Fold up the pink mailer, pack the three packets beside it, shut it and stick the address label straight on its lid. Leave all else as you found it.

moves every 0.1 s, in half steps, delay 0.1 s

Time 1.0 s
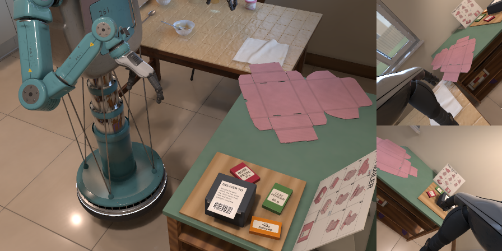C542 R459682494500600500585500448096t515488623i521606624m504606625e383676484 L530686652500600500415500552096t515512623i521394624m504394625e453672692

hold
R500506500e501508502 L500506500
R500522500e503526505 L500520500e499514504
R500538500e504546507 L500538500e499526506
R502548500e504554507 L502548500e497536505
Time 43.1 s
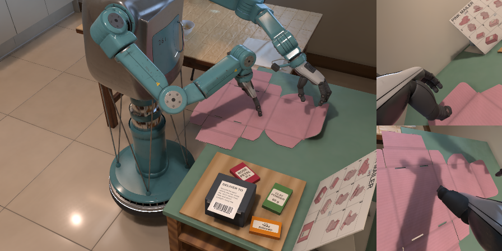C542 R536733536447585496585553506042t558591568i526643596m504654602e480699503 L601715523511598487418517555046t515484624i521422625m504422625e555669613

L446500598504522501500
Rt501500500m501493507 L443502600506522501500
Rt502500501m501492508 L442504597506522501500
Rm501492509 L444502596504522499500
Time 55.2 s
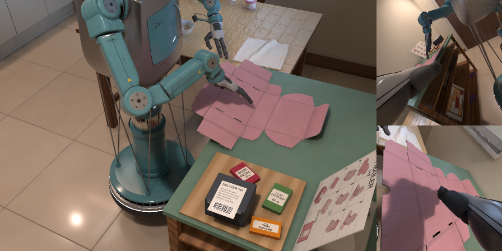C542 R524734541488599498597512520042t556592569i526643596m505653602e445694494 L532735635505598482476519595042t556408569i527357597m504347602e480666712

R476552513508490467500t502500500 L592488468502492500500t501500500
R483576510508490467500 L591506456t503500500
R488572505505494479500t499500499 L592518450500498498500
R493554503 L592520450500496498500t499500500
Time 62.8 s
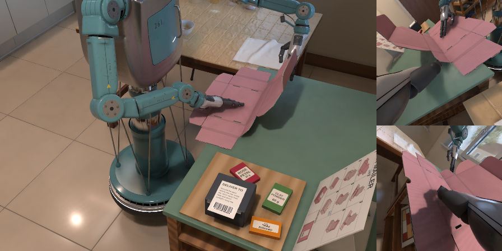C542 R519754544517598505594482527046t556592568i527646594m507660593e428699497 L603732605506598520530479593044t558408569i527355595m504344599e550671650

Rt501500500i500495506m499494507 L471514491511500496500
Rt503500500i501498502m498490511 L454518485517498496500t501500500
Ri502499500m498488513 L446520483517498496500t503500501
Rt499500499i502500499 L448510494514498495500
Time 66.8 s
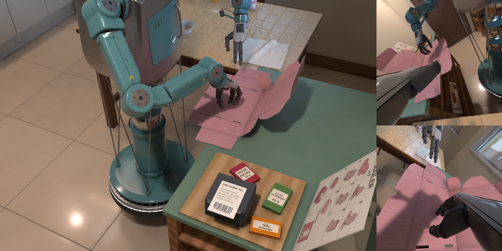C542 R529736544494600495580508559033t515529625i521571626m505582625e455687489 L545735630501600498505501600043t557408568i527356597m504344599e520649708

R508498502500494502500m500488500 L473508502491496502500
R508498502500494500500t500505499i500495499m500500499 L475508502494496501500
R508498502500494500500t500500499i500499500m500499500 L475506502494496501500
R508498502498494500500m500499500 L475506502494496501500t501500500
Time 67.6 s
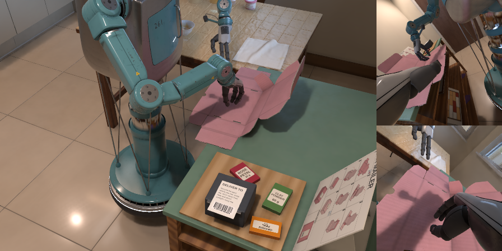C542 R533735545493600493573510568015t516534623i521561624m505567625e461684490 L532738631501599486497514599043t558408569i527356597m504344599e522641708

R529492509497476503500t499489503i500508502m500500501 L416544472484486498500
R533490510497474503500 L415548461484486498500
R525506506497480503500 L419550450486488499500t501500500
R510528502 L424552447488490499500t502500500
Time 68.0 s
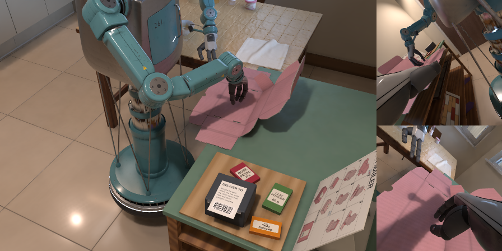C542 R539733547492599490560513579020t515530624i521564625m504566625e469681494 L516747625503597476488524596043t556408568i527356597m504344599e506658712

R502538500 L446558442490494500500
R498536500 L473568432t499500500e475590451
R500528500 L501552428
R500524498 L517522436
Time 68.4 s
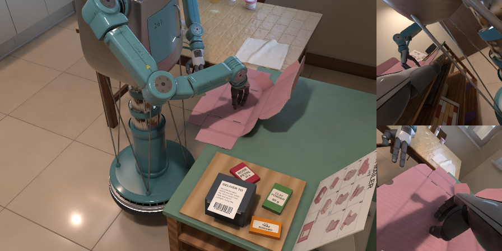C542 R540740547492599489557514581022t515528625i521565626m505565625e471682497 L504760612505595469484531594043t557408569i527356597m504344599e493677705

R499522496 L523502446
Ri500504501m499502501 L525498446t501500500
Ri500505502 L520498459t503500500
Ri500507502m499504501 L510498482
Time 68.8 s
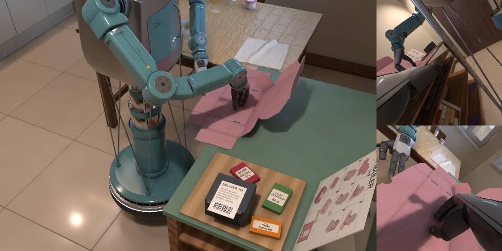C542 R541741548493599490557512581018t515528625i521561624m504563624e471683497 L509763598505595470484531594043t556408569i527356597m505344600e507685695

Ri500508502 L505498495t499501500m499497496
Ri500509502m500505502 Lm499496494
Lm498496494
Ri500510503m500505502 L503498497m498496494
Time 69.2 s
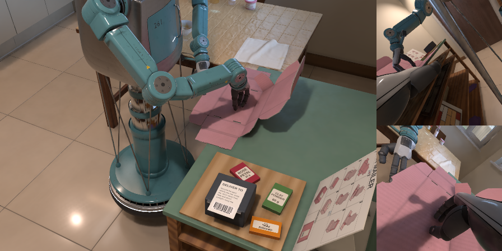C542 R541741548493599490557512581019t515528625i521561624m504564624e471683497 L509763597505595470484531594044t557409569i527356597m505343598e508685694

Ri500510503 L502494492498498500500t501500500m497496493
Ri500511503m500505503 L501488486494500501500t502499500
Ri500512503 L501482480487500501500m498496493
Ri500512503 L502476474484500500500t499500499m500496493e482510498
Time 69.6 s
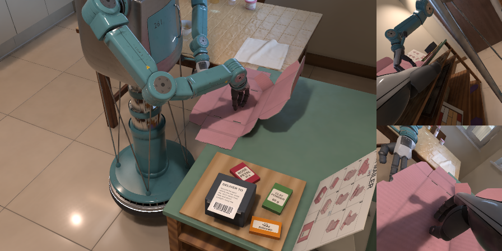C542 R541741548493599490557512581020t515528625i521562624m504564625e471683497 L509762596506594468484533593045t557409569i527356597m503342596e507685694

Ri500513503m500505503 L499472469484502498500m502496493e484510496
L497470469482504498500m505496493e478512497
Ri500514503m500506503 L495468470482506500500m506496493
Ri500515503 L495472476486506499500t501500501m505495494
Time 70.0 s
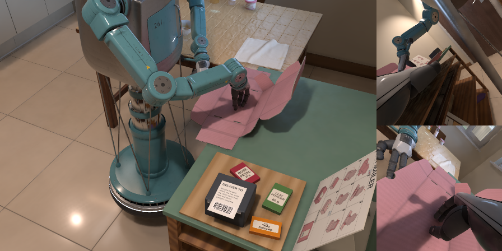C542 R541740548493599490557512581020t515528625i521562625m504564625e471683497 L509757590506590457485543589042t556409568i527356597m504347603e503688694

Ri500516503m500506502 L496478483490506500500t502500501m501495494e455514498
L496488491m496495494e447514498
Ri500516502 L498502501502502500500t499500500m490496494e447512498
Ri500516502 L502508509506502499500m488496494
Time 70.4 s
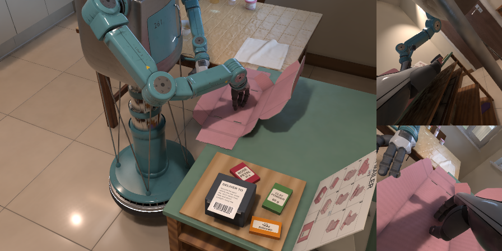C542 R541740547493599490557512581021t515528625i521563625m504565625e471683497 L507753587504587451489549587042t557409569i527356597m509347603e495690693

Ri500517502 L507516516512498501500m488496493
L511522521516494502500m488496493e459506499
L512524528516492502500t501500500
Ri500517503 L514524528514492501500t502500500m498499498e473500500
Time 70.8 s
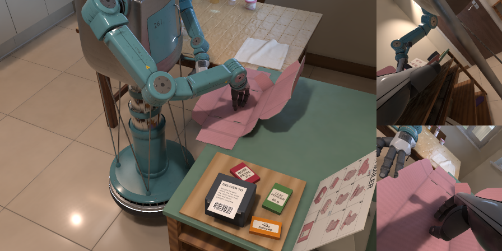C542 R541741547493599490557512581022t515528625i521564625m504566625e470683497 L508757590504591459489541590043t556409568i527356597m499345599e486692693

L512520526514492501500m507501503e477500501
Ri500518503 L509516521512494501500t499500500m512504507
L507510512m512504506
Rm500504502 Lm507504504
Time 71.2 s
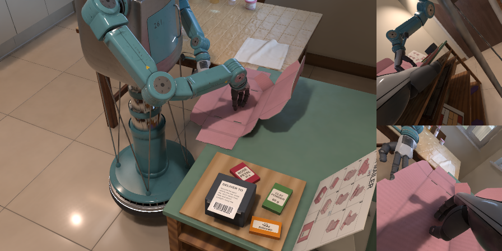C542 R541740547493599490557512581022t515528625i521564625m504566625e471683497 L510761596505595468484532593043t557409568i527356597m502345600e482692693

Ri500519502 L502502500m500501500
L500502500502500500500t501500500m496499498
Rm500503502 Lt502500500m496498498
L502498500
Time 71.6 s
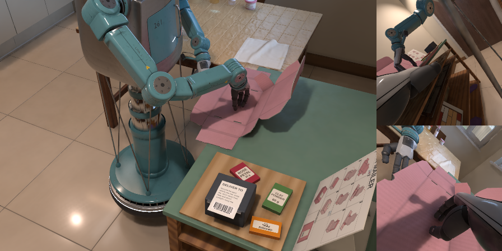C542 R541740547493599490557512581022t515528625i521564625m504566625e471683497 L510762596505595469484531594041t556409568i527356597m507348603e482692693

Ri500519502 L500484500t499500500
L496468499500498500500
Ri500520502 L500458498
L509456496m499499499
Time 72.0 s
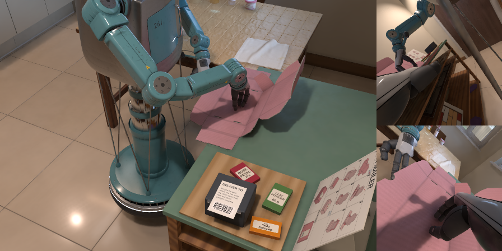C542 R541740547493599490557512581022t515528625i521565625m504566625e471683497 L510758597505595470484531594042t556409568i527356597m505347603e479691693

L518460492t501500500m498498498
L523464489t503500500m498497496
Rm500503502 L530466487m498495493
L537472482t499500500m497493491
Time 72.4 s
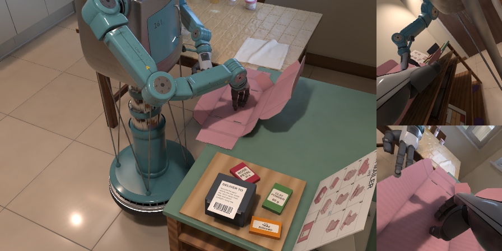C542 R541740547493599490557512581023t515528625i521566625m504566626e471683497 L513749595505595471484530594040t557409568i527356597m505351607e478691693

L542480479m495490488
Ri501518502m500502501 L544486478m493489487
L544496478498498500500m490489486
L544508480t501500500m488490486e522518474
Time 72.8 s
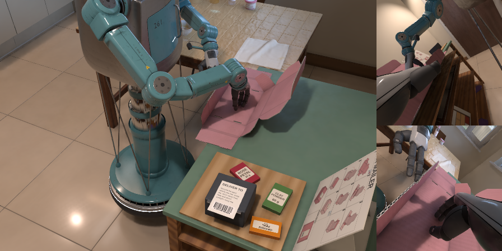C542 R541740547494599490557512581023t515528625i521567625m504566626e471683497 L519746592505595470484530594042t556409568i527356597m507347603e482694691

L541518483t503500501m487496493e521518474
L539524484m490502501
Ri501516503m499501501 L525520490t499500500m495504506
Ri502516503 L511508498m500508511
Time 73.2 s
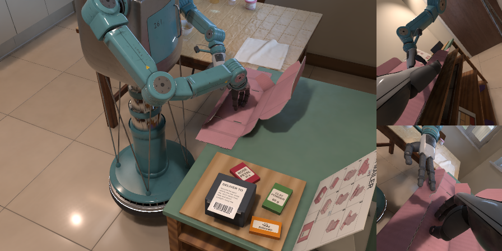C542 R541740547494599490557512581023t515528625i521567625m504567626e471683497 L527748588506595470485531594046t558409569i527356597m499339591e488697686

Rm499500501 L489494510m505511514
L469482517m508511514
L453486524t501500500m510512513
Rm501500500 L448496527t503500500m508512511
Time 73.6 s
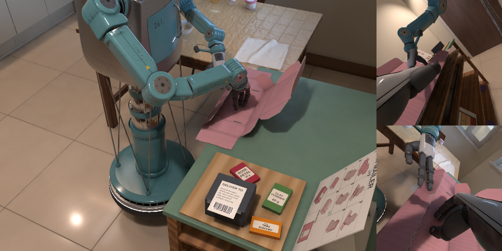C542 R541740547494599490557512581023t515528625i521566626m503566626e471683497 L525746589506595469484532594042t556409569i527356597m505347602e486696688

Ri501516501m501500499 L452510528m502505505
L458518531504500501500t499500499m496496496
L477502554512500503500m494491492
L498482578521500505500m494493492e491454545
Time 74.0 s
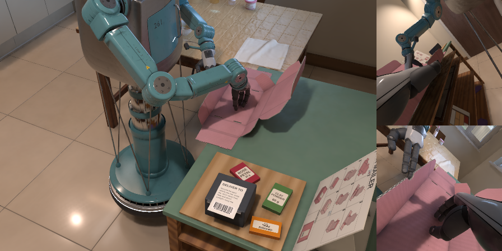C542 R541740547493599490557512581023t515528625i521566625m504566625e471683497 L513748597506596471483529594039t557408568i527356597m509353609e477688696

Rm500499500 L513470585525500506500m497496495
Ri501515502 L518470582527500506500t501500501
L526470574531502507500t502500501
L534472566535502508500t502500501
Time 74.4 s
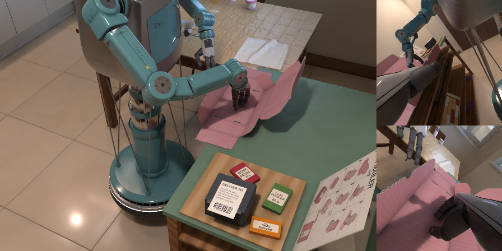C542 R541740547493599490557512581023t515528625i521566625m504565625e471683497 L515742613502599487483514598042t556409568i527356597m505347602e479680704

L540472559535502508500t499500500
L539474552533502508500
Ri501514503 L527484533523502506500e538490503
L511494513e513500499
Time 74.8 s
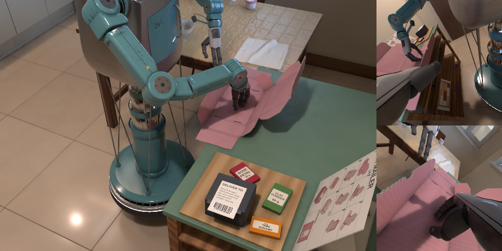C542 R541740547493599490557512581022t515528625i521566625m504565625e471683497 L522736627496599511484488598042t556408569i527356597m505347602e491673708

Lt501500500
L502500499t503500500
hold
Lt499500500
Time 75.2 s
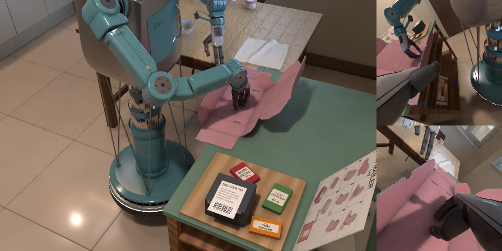C542 R541740547494599490557512581022t515528625i521565626m504565625e471683497 L523735629496599515485484598042t557408568i527356597m505347602e492673708

L509500496510500500500
L521498491520500501500
Ri502515502 L526498488524500502500
L528496486524500502500t501500500
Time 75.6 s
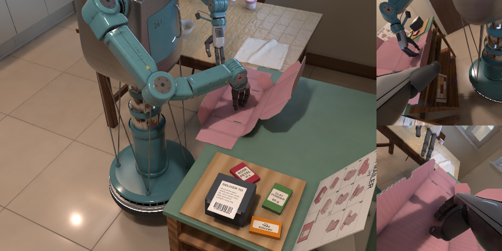C542 R541740547494599490557512581022t515528625i521565626m504565625e471683497 L525735628496597523485477596042t556408568i527356597m505347602e497676706

Ri501515501 L546488486516506502500t503500500
L565478487506514501500
Ri501514501 L571476476502522500500t499500500m499499500
L568478463500526500500m498499500
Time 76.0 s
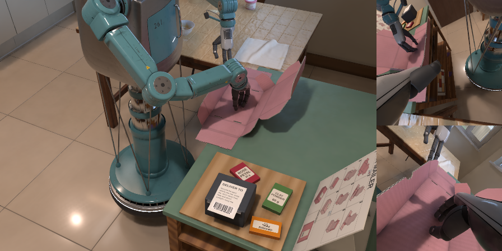C542 R541740547493599490557512581022t515528625i521566625m504565625e471683497 L534732626496594534490465593042t558408569i527356597m505347602e509681698

L556482447498528500500m497498499
Rm500501500 L543488438498528500500m496498498
Ri501513503 L528498433500530500500t501500500m496496494
L516506432500532500500t502500500
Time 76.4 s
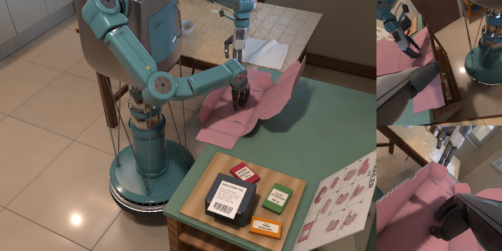C542 R541741547493599490557512581022t515528625i521566625m504565625e471683497 L547728616503594535509465593041t556408568i527356597m504347603e521685685

L500516438498532500500m500496494
L490522448498528500500t499500500i500497496m503500500
L489516467498518500500i501496494m503502503
L496506489m502503504
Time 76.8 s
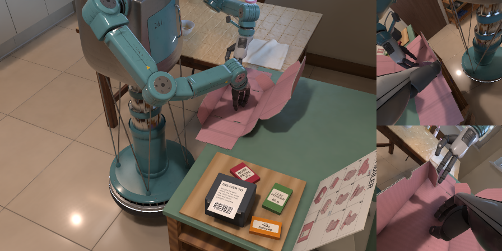C542 R541740547493599490557512581023t515528625i521566625m504566625e471683497 L548731603511594533530465589043t557408569i526357597m502343597e527690672

L511502513500492500500i501497495
L521502532500480500500t501500500i501500499
L518508543500474500500t503500500i501504504e479494536
L509512549500472500500i501506508
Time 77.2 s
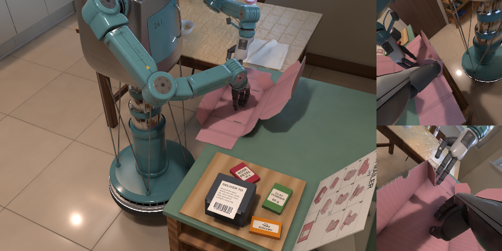C542 R541740547493599490557512581023t515528625i521566625m504566625e471683497 L549732605510594533527466590044t556408569i527353592m504346601e527689674

L498514551500472500500t499500500i501504506
L489512555500474500500i499502504
L472512557487478501500i499499500
L456514555473482500500i499499499
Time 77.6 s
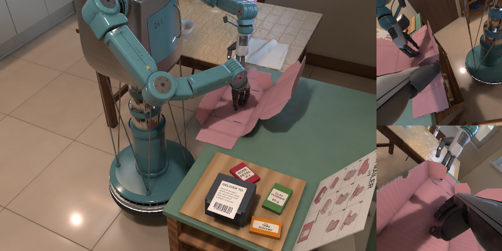C542 R541740547493599490557512581023t515528625i521566625m504566625e471683497 L548734617502594533506467594041t556408569i527358599m504346601e517685689

Ri501513503 L449514552467484500500t501500500i500499498
L448514547467484500500t503500500i500498496e409444581
L454518538467484498500
L461524528466484496500t499501500
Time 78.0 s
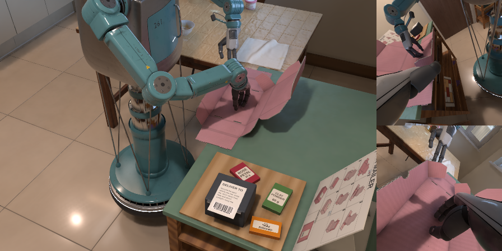C542 R541740547494599490557512581022t515528625i521565626m504566625e471683497 L538737626500599512495488599041t557408569i527359600m504346601e503676704

Ri501513502 L467526519466484494500i500496494
L470526515466484494500
Ri501514501 L471528512468482495500
L473528508468482495500t501500500e419508493
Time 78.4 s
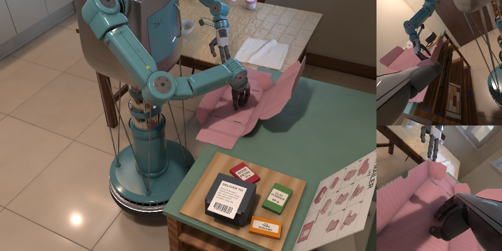C542 R541740547494599490557511581022t515528625i521565626m504566625e471682497 L530742630504599484482517597043t556409569i527356597m504346601e481670710

L474526506469484493500t502499500e406530472
L476524505469484493500e398542453
L484516500479490495500t499500499e431530461
hold
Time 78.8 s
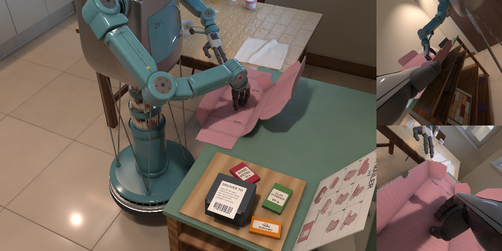C542 R541740547493599490557512581023t515528625i521566625m504566625e471683497 L524747630512592463471539588042t558408569i527356597m504346601e463677703

hold
Ri501512502 L502500499500500500500
Lt501500501
Lt502500501
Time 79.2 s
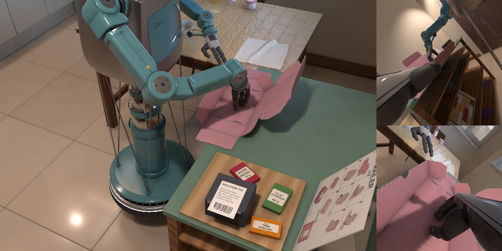C542 R541740547493599490557512581023t515528625i521566625m504566625e471682497 L524747630513591462471540587042t556409568i527356597m504346601e462677702

Le521486517
Lt499500500e542472532
Ri501512503 Lt498500499e551468535
Le551470528
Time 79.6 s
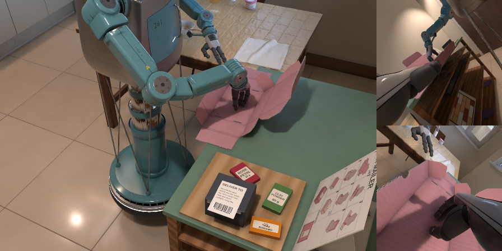C542 R541740547493599490557512581023t515528625i521566625m504566625e471683497 L524747630513591462471540587042t557409569i527356597m504346601e469672707

Le542476520
Lt501500500e538480515
Lt504501502i500501500m500505505e534482512
L509494496496492499500t515515515i496541526m500557525
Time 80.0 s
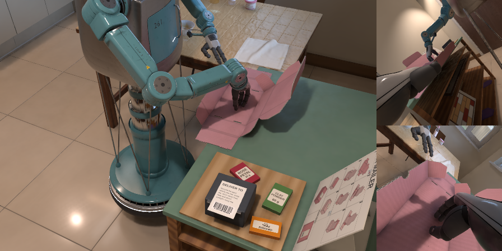C542 R541740547494599490557512581022t515528625i521565626m504566625e471683497 L524747630513591462471540587042t556409568i527356597m504346601e476669711

L520484486489480495500t515538534i495542527m500555523
Ri501513502 L527476480485472492500t495562548m500537512
L532474479483468492500t455578544i498515506m500512500
L525488479484468490500t445557527m500502500
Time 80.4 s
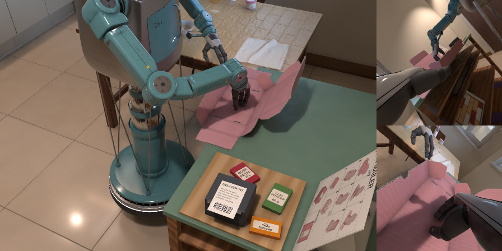C542 R541740547494599490557512581022t515528625i521565626m504566625e471682497 L528744627521588458462547580029t572441599i522395623m504398625e471671708

L515510481484470488500t459539508m500503501
L502534482484470488500t481518499e410564405
L493552484485470486500t493510498e414562385
L490560483485472486500t495504499e428558370
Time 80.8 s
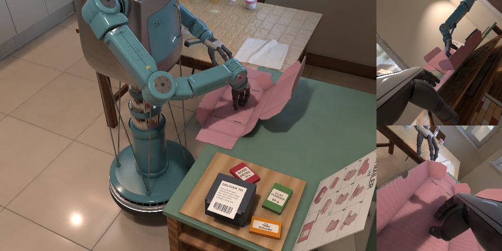C542 R541740547494599490557512581022t515528625i521565626m504566625e471683497 L532745623538581454450559563086t519501626i521400625m504400625e453682693

L488562483483472486500t498501500e449550367
L504560476483472484500e483548381
Ri501513501 L531554466485472484500e521550404
L552536463491480488500e542544444
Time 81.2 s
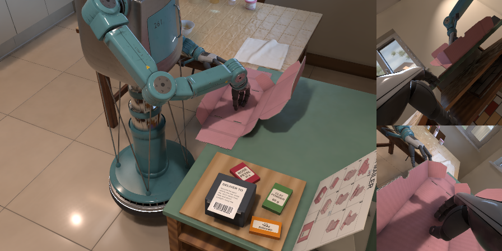C542 R541740547494599490557512581022t515528625i521565626m504566625e471683497 L532759619558568455446574541090t515506625i521400625m504401626e445697662

L562514465497490495500e545530482
L563502470e542522496
L563498470e540520489
Ri501512503 L552478481e519512490
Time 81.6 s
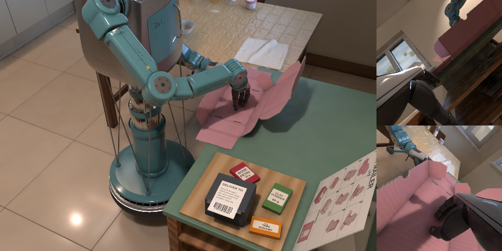C542 R541741547493599490557512581023t515528625i521566625m504566625e471683497 L543762612564564458447577535090t515505625i521400625m504401626e452702659

L533450502502498500500e488494505
L513432515498500508500e476480533
L505422514492508517500e484474566
L500418500488514524500e505470594
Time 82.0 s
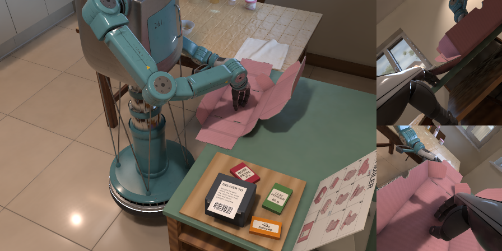C542 R541740547493599490557512581023t515528625i521566625m504566625e471683497 L551753611563565458445576535089t515505625i521401625m504401626e452701660

L496418489488514526500
L481426475484506525500
L461438464480496522500
L455446456479490520500
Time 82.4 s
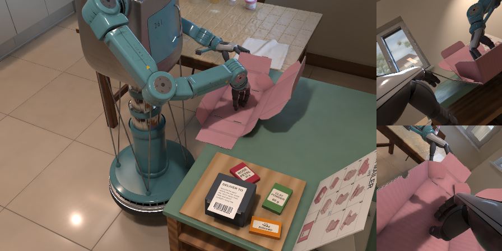C542 R541740547493599490557512581022t515528625i521565625m504566625e471683497 L547734608545571446433567531089t515505625i521401625m504401626e453693680

L456452451481486520500
L462460442485482521500e466498469
L471468433489478522500e480508462
L490476440492482515500e503520468
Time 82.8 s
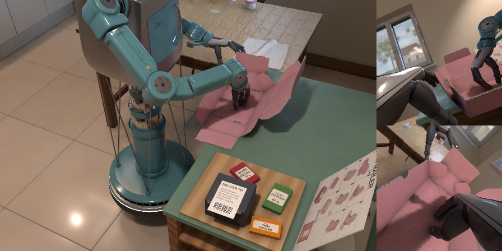C542 R541740547493599490557512581022t515528625i521565625m504566625e471683497 L539726598541570442421560517089t515505625i521401625m504401626e447692677

L510490459e530524487
L521502472500500502500e548524505
L524504477e557522511
L524502477502504500500t500500499e557520511
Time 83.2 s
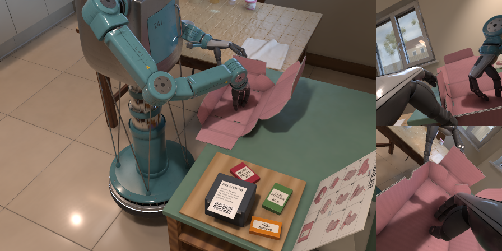C542 R541740547493599490557512581022t515528625i521565625m504566625e471683497 L539723589541571443416554508090t515506625i521400625m504401626e452696673

L525502479501506502500e553518509
L519504482500512500500e550512514
L506506483499520498500t500498500
L498508481500522498500
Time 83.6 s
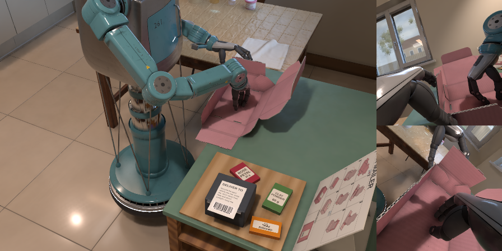C542 R541740547494599490557512581022t515528625i521565625m504566625e471683497 L543723585538572441417554512092t515507624i521400625m504401626e463700675

L498512481503518503500t501497501i501501500
L499514479504514507500
L498516481506512510500
L499516485504508507500t501497501
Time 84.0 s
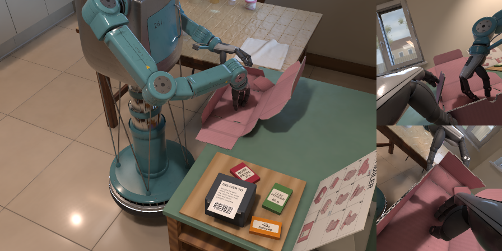C542 R541740547494599490557512581022t515528625i521565625m504566625e471683497 L542725581529573438418553524091t515507624i521400625m504401626e474700681

Lt501497501i501501501
hold
Li500502501
hold
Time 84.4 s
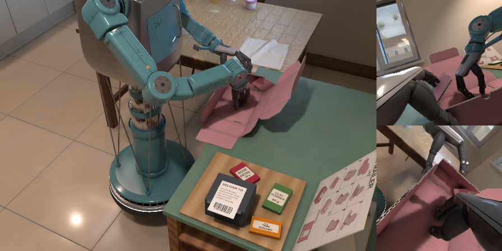C542 R541740547494599490557512581022t515528625i521565625m504566625e471683497 L542726580525575438418550527091t515506624i522400625m504401626e478700682

R490504491497502503500t500494500i500519502m500506500 Lt500497501
R486476482497508503500t500489500i500526501m500511500
R481442477500516500500i501524499 L503504497
R478414472503524497500i500503499
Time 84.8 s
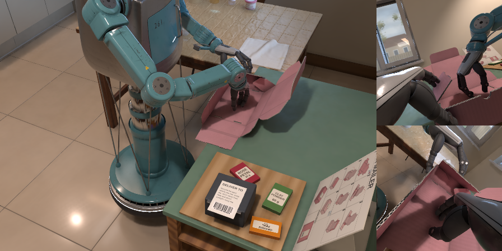C542 R540739546492599490559513580037t515524625i521581627m504571625e469682495 L542726579525575438418550527090t515505625i522399625m504401626e479700682

R483408477505530495500i500490499 Li499504501
R498410489506534493500i500487500
R511412498506536493500i500491499 Lt500499500i499505501
R514412501506536493500
